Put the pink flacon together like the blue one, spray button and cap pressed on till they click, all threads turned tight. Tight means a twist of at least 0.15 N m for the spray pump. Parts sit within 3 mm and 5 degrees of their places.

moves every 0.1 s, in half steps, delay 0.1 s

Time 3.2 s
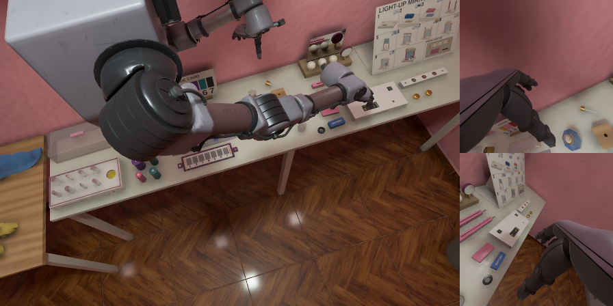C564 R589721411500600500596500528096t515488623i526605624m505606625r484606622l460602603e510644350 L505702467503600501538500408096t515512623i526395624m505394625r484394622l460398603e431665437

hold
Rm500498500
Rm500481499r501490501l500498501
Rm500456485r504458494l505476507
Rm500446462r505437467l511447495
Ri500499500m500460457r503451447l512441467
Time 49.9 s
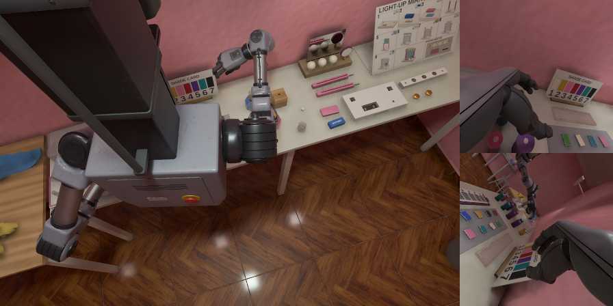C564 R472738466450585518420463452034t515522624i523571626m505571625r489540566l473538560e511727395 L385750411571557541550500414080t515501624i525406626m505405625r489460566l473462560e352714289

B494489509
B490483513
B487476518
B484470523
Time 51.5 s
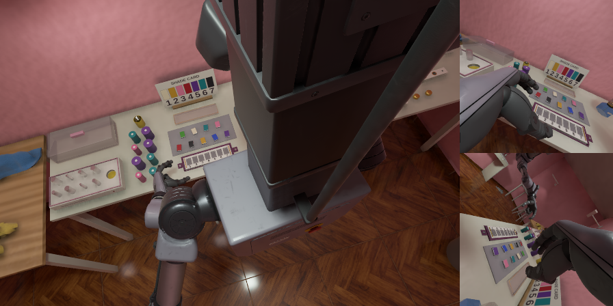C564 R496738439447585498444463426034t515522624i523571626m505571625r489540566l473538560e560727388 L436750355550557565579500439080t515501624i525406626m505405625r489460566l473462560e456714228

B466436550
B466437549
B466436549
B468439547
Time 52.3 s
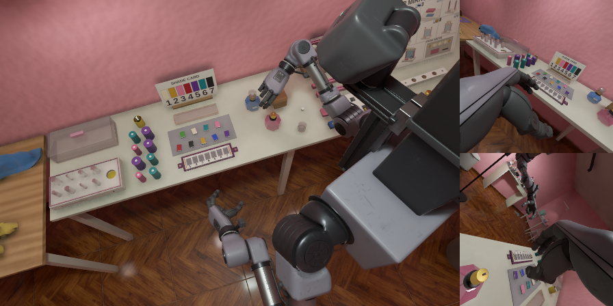C564 R519738426450585483467463413034t515522624i523571626m505571625r489540566l473538560e594727395 L484750329530557576593500463080t515501624i525406626m505405625r489460566l473462560e537714213

B477458533
B479463529
B482468525
B486474521
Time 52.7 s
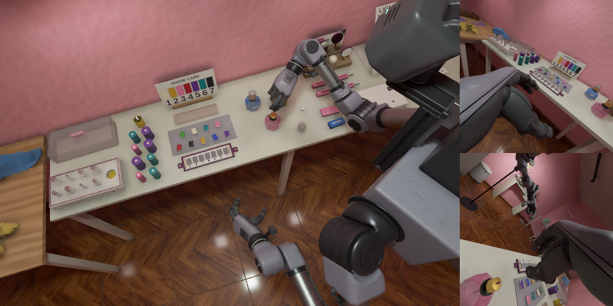C564 R527738423451585479475463410034t515522624i523571626m505571625r489540566l473538560e604727399 L502750323523557579596500472080t515501624i525406626m505405625r489460566l473462560e564714212

B489480516
B492486511
B495491507
hold
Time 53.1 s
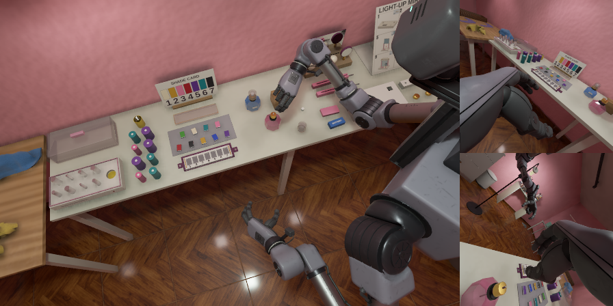C564 R531738422452585477479463409034t515522624i523571626m505571625r489540566l473538560e608727401 L510750321519557580597500477080t515501624i525406626m505405625r489460566l473462560e575714213

hold
hold
hold
hold
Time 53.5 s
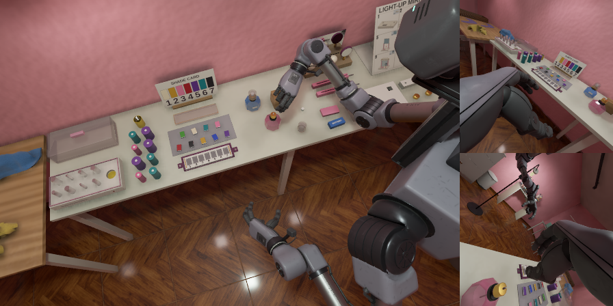C564 R531738422452585476479463409034t515522624i523571626m505571625r489540566l473538560e608727401 L510750321519557580597500477080t515501624i525406626m505405625r489460566l473462560e575714213

R495506504500502496500 L499502516500504500500t500498500i500501500m500502500
R489514509502504490500 L496506535500510500500t500496500
R482524517502506481500 L493510562502518499500t500491501i500503500m500504500r500500498l500500498
R475532522504508474500 L492514583503524497500t500499500i500499500m500501500r500500499l500500499
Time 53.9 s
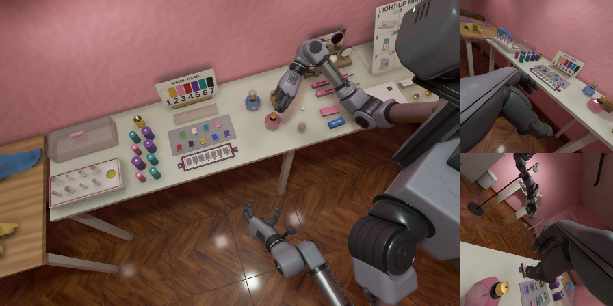C564 R530739423455586477477464410034t515522624i523571626m505571625r489540566l473538560e607726401 L510750325522557579596500474077t515499624i525407626m505407625r489460566l473462560e575718217

R474538521505508472500 L491514601503528497500t500503500i500500499m500499500r500500501l500500501
R478536519506508471500 L492514607501530497500r500500501l500500501
R484534514509506467500 L493516609501532497500m500499500
R486530509508504465500 L491516610503532497500
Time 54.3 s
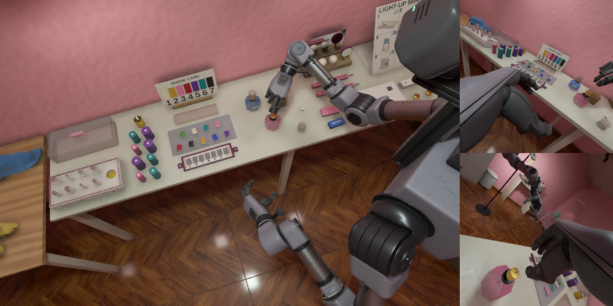C564 R526748428475595482464474410034t515522624i523571626m505571625r489540566l473538560e595718401 L509754347539555574589499454077t515499625i525408625m505407625r489460566l473462560e570739247

R488524503509502467500 L488516609504532498500i500500501
R494520501510500469500 L491516605502530499500
R499516498510498469500 L494518606501530497500
R499512498511498471500 L491518610501530497500
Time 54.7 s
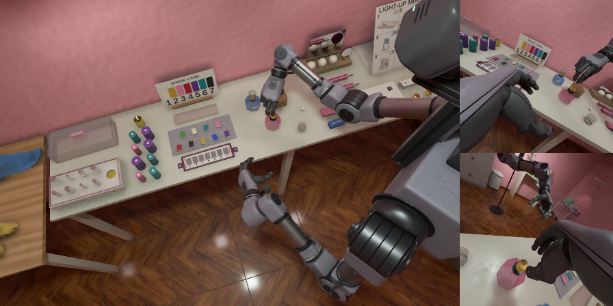C564 R525754429498599489459489409034t515522624i523571626m505571625r489540566l473538560e586710400 L508757370556552564575499434077t515499625i525407626m505407625r489460566l473462560e561745275

R499506498510498478500 L490516608501530497500
R501504497507498486500 L492516607502530499500
L493518609502530499500
R500500500501500497500 L494516611504530498500
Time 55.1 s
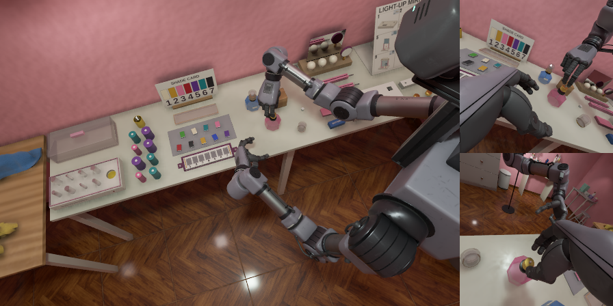C564 R525755428512599494459500409034t515522624i523571626m505571625r489540566l473538560e582707399 L507760389569550552561499421077t515499625i525407626m505407625r489460566l473462560e552743294

L492516607501528497500
L493518600501526497500
L504520591502522499500
L517524576500518500500
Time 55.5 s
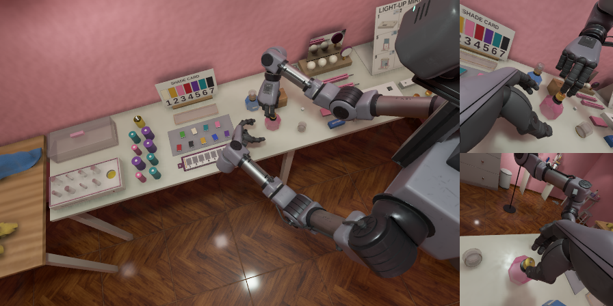C564 R525755428513599495459501409034t515522624i523571626m505571625r489540566l473538560e582706399 L507764414581547535540500408077t515499625i525407626m505407625r489460566l473462560e533726322

L536532554498510501500
R502502499 L552536538498504501500
L557538524
L555532519
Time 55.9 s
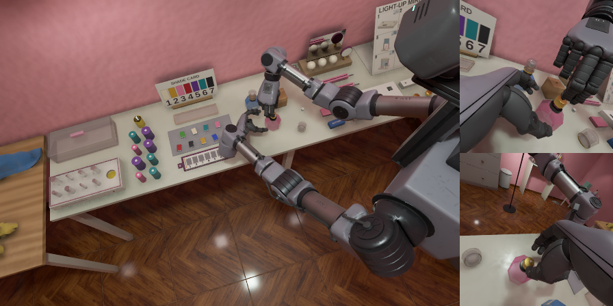C564 R525755429513599495459501409034t515522624i523571626m505571625r489540566l473538560e582706399 L515770425584547529533500405077t515499625i525407626m505407625r489460566l473462560e532717332

L542526514
L532520512i500499500m500501500
L520514506t500497500i500503500m500505500
L513508505t500493500i499506500m500508500
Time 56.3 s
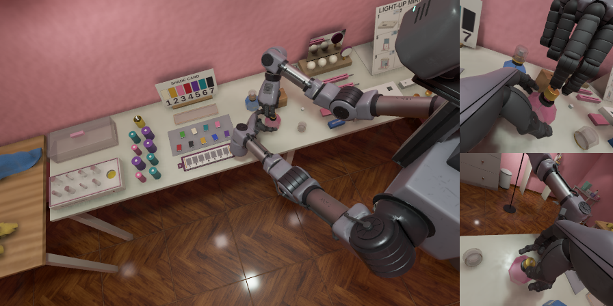C564 R525755428513599495459500409034t515522624i523571626m505571625r489540566l473538560e582706399 L523775428583547529533500406077t515499625i525407626m505407625r489460566l473462560e535718333

Lt500490500i499509500m500506500
Lt500491500i499508500m500505500
L500500500t500502500i500503500m500501500
Lt500495500i500501500m500503500r500500499
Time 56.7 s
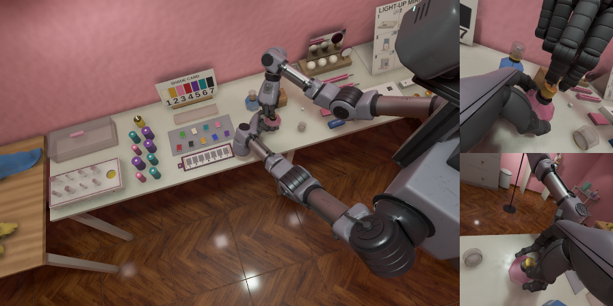C564 R525755429513599495459500409034t515522624i523571626m505571625r489540566l473538560e582706399 L525776428583547529533500406064t515494625i524414626m505414625r489460566l473462560e536718334

Lt501486499i500505500m500507499r500500497l500500498
Lt501477497i499509499m500511498
Lt501478498r500500497l500500497
Lt501477497i499511499m500513498r500500497
Lr500500497l500500498
Lr500500497l500500498
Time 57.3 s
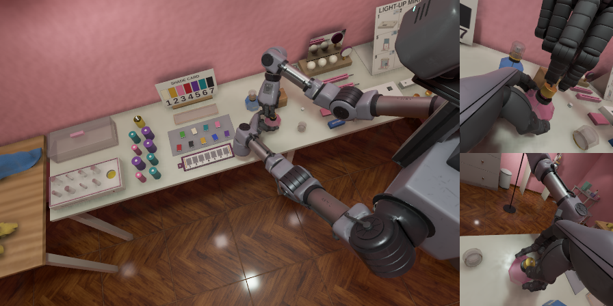C564 R525755429513599495459500409034t515522624i523571626m505571625r489540566l473538560e582706399 L525776428583547529533500406061t515491624i524415625m505415625r489460560l473462556e536718334

Lr500499497l500500498
R500502500498498505500
R500506500496498511500 Lr500499498l500499498
R503514501495498518500
R503520503495496522500
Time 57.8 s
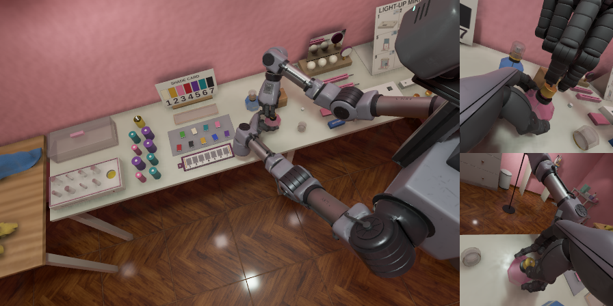C564 R525756428508599493461497408034t515522624i523571626m505571625r489540566l473538560e584709399 L525776428583547529533500406061t515491624i524415625m505415625r488459557l473462553e536718334

R503522501496496520500 Lt502478498r500499499l500499498
R500522500497498512500t500501500i500498500m500499500
R500520500t500504500i500495500m500496500
R500514500t500505500i499494500m500495500
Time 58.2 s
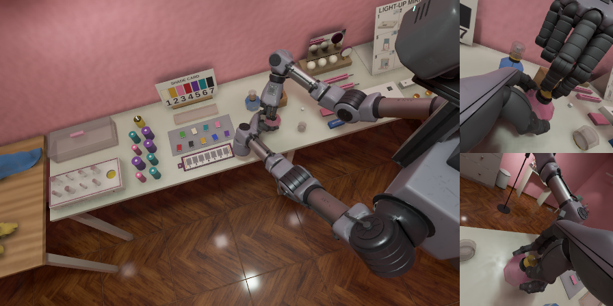C564 R525760429497600491463490408034t515522624i523571626m505571625r489540566l473538560e587712400 L525776428583547529533500406061t515491624i524415625m505415625r488458556l472461551e536718334

R500508500i499494500m500495500
R500504500500502500500t500504500m500495500
R500502500500532500500t500503500
R502500499500568500500t500501500m500501500
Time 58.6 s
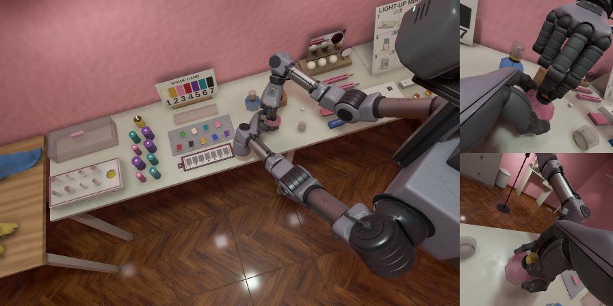C564 R525762429496599490460490409021t515528624i522564626m505564625r489540566l473538560e589715398 L525776428583547529533500406061t515491624i524415625m505415625r488458556l472461551e536718334

R503500497500590500500t500504499i500495499m500499499r500500499l500500499
R503500497500596500500t501511497i499492498m500495498r500500497l500500497
R499500498500598500500t501514496i499490497m500493497
R499500498501592502500t502511497i499493498m500495499r500500498
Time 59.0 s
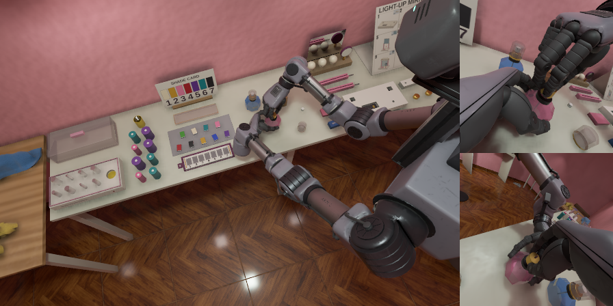C564 R525762428492600495414490451018t514530624i522563626m505563624r489540564l473538558e601731384 L525776428583547529533500406061t515491624i524415625m505415625r488458556l472461551e536718334

R499500498501568502500t501504499i500497499m500499499r500500501l500500501
R500500500501534502500t500499500i500501500m500501500r500500502l500500502
R499498503500510500500t500499500i500501500m500502500
R499500503500498500500t500499500i500501500m500502500
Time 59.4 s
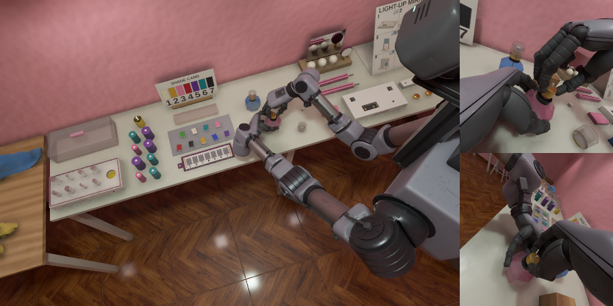C564 R525762428489599499401489489019t514529624i522564626m505563624r489540565l473538558e603734374 L525776428583547529533500406061t515491624i524415625m505415625r488458556l472461551e536718334

R498500501500468500500t500499500i500501500m500502500
R499500503500432500500t500497500i500503500m500503500
R500498504500408500500t500496500i500504500m500503500
R500498504500404500500t501500501i500497500m500500501r500500501l500500501
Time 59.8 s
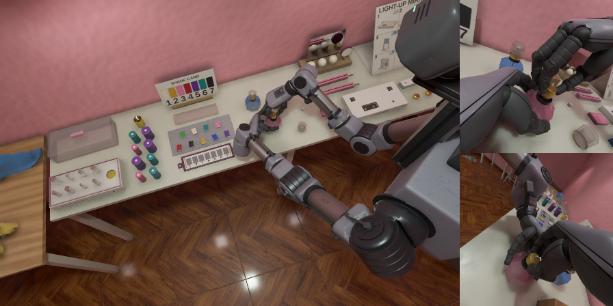C564 R525762428490599496406490466024t514527624i522566626m505566624r489540565l473538559e602732381 L525776428583547529533500406061t515492624i524415625m505416625r488458556l472461551e536718334

R499498503500404500500t501505501m500497501
R498498501500406500500t501505500
R498498501498434501500t500502499i500497499m500500499
R500498500498470501500t500502500i500498499m500498500
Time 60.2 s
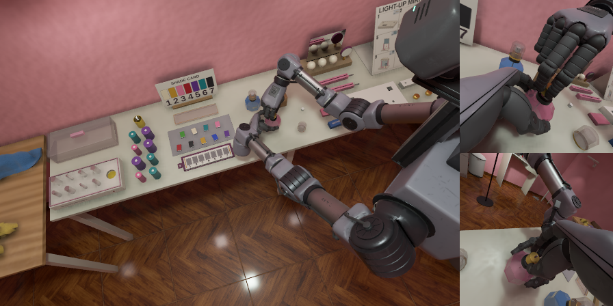C564 R525762429495599491455490411021t515528625i522565626m505565625r489540566l473538560e588714399 L525776428583547529533500406061t515492624i524415625m505416625r488458556l472461551e536718334

R502500499500520500500t500503499i500496499
R502500499501566497500t500508498i500494499m500496499r500500498l500500498
R503502497499590498500r500500497
R501500497500596500500t501507499r500500497l500500497
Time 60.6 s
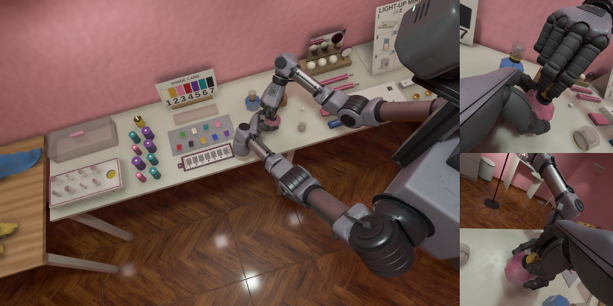C564 R525762429494600492443490419019t515530624i522564626m505564625r489540566l473538559e593719396 L525776429583547529533500406061t515492624i524415625m505416625r488458556l472461551e536718334

R499500498501596502500r500500497
R499500498501594502500t502506499l500500498
R499500498501568502500t501503499i500498500m500499500r500501500l500500501
R500500500500534500500t500500499i500501500m500501500r500500502
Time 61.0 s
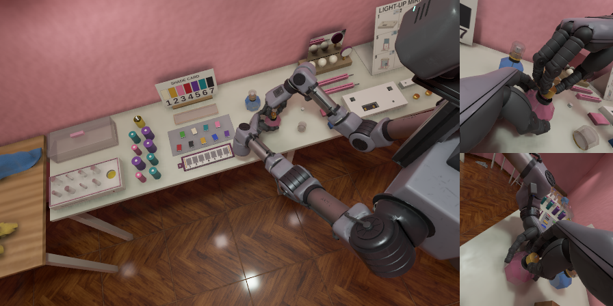C564 R525762428490599498402490481018t515530625i522563626m505563625r489540562l473538556e603734375 L525776428583547529533499406061t515492624i524415625m505416625r488458556l472461551e536718334

R499500503500510500500
R499500503500498500500t500499500i500501500m500501500
R500500500500468500500i500501500m500501500
R498500501500432500500t500498500i500502500m500503500
